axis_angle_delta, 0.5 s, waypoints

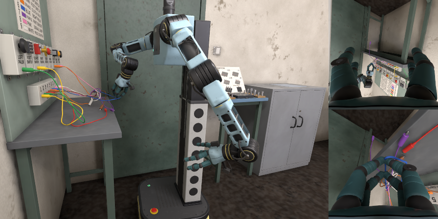R 334 -108 908, 36 -37 -86, 72 69 0, 0, tips 19 -3 132, 19 7 132, -19 6 132, -19 -4 132. L 3 366 724, 64 -67 -39, 68 72 -12, 112, tips 19 66 131, 19 -66 131, -19 -66 131, -19 66 131. Base. Camera 290 1053 1101, -20 -95 -24, -98 20 2

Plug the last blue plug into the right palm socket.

right position: 0.0 0.1 0.0; thumb: 0.0 2.8 -2.0; index: 0.0 -3.9 -3.1; middle: 0.0 -3.8 -3.1; ring: 0.0 4.0 -3.3
left position: 0.0 0.0 0.0; rotation: 0.88 -0.47 0.02 0.1; thumb: 0.0 0.0 0.0; ring: 0.0 0.0 0.0
base: 0.0 0.0 0.0
